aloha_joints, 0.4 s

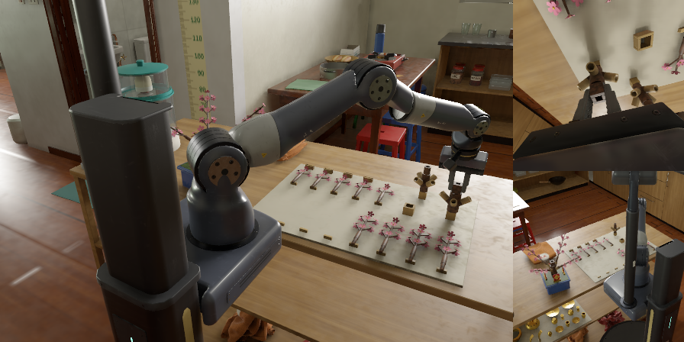R joints 40 75 32 11 61 -45, 622 -422 876, 26 0 -97, -1 100 0, 23. Torso joints 543. Base. Camera -543 -474 1449, 76 48 -44, 52 -85 -3
[0.698, 1.310, 0.563, 0.191, 1.072, -0.786, 0.21, 0.543, 0.000, 0.000, 0.000]

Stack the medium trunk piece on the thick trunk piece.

[0.698, 1.293, 0.562, 0.189, 1.089, -0.782, 0.00, 0.543, 0.000, 0.000, 0.000]
